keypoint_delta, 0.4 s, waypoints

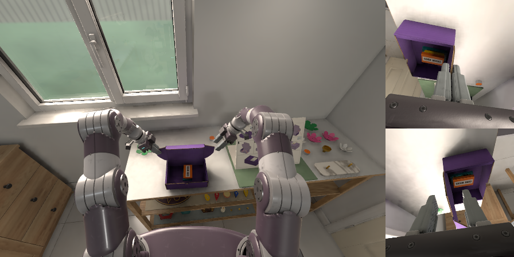R 133 620 516, -50 86 -5, 6 -2 -100, 45. L -190 655 498, 49 87 3, -6 0 100, 6. Base. Camera 829, 0 69 72, 100 0 0

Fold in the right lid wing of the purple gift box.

R479537498501499490499500513 L500500501500500493500500505
